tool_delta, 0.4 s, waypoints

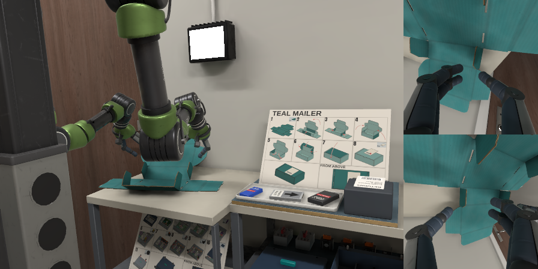R -62 286 1323, -33 80 50, -94 -28 -18, 67, tips 0 -42 146, 12 43 147, -12 40 147. L -282 291 1416, 39 85 35, -89 26 37, 28, tips 0 23 146, 12 -22 147, -12 -22 147. Base. Camera 418, -1 16 99, 100 6 0

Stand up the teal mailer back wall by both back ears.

R470505528519502528466t500516500i500481500m500485500 L500501500500500500501t500500500i500500500m500500500 B500500500
